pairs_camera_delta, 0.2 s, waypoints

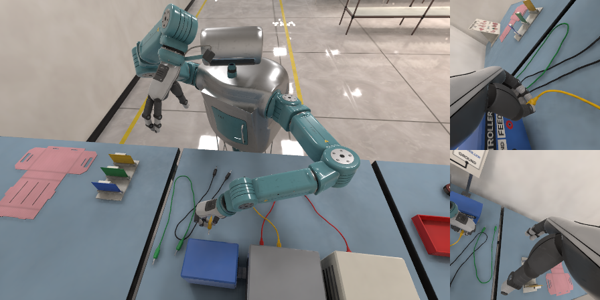R -150 -96 566, 4 64 77, -60 63 -50, 96, tips 15 -12 123, 21 106 124, 4 106 125. L -50 243 683, 2 74 67, 99 6 -10, 7, tips 15 -36 124, 21 -58 125, 5 -59 125. Base. Camera 1556, -4 -64 -77

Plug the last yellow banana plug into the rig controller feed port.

R: position x=+0 y=+1 z=+0 rotation rx=+0.1 ry=-0.1 rz=+0.0 | L: grip=-7 thumb thumb_x=+1 thumb_y=-21 thumb_z=-8 index index_x=-1 index_y=+15 index_z=-6 middle middle_x=+0 middle_y=+8 middle_z=-3 | base forward=+0 left=+0 turn_left=+0.0
